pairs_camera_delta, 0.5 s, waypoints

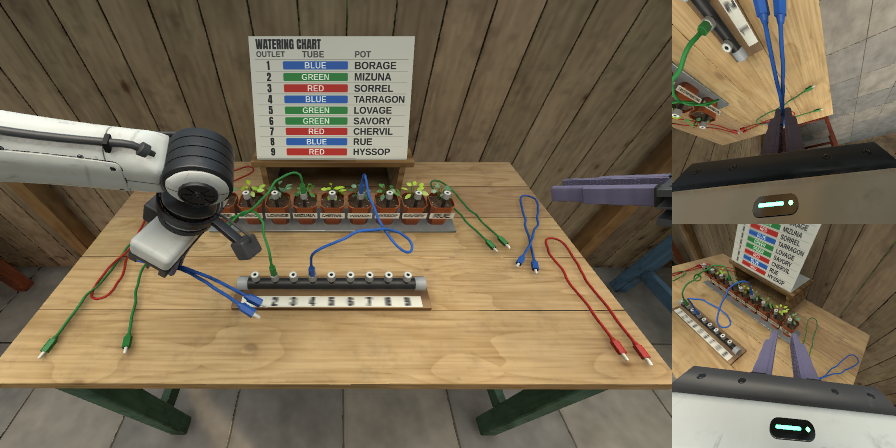R 380 -56 460, -45 -10 89, 84 -39 38, 24. L -273 66 464, -53 48 70, -28 68 -68, 5. Base. Head 0 45. Camera 574, 0 -70 -71

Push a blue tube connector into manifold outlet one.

R: position x=+0 y=+0 z=+0 | L: position x=+81 y=+59 z=+20 rotation rx=-2.1 ry=+0.9 rz=-8.9 grip=-5
